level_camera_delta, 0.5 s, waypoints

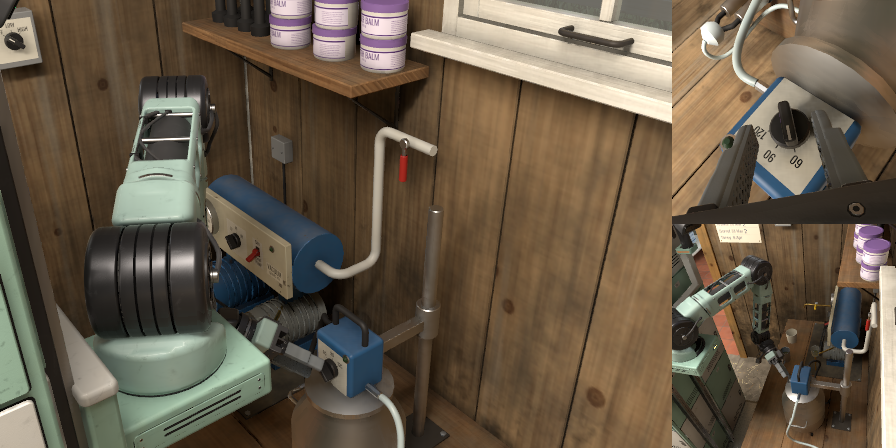R -42 806 934, 86 50 -2, -43 75 51, 42. Camera 1140, 0 49 87, 100 0 0

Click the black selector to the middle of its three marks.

R515512500498499497460
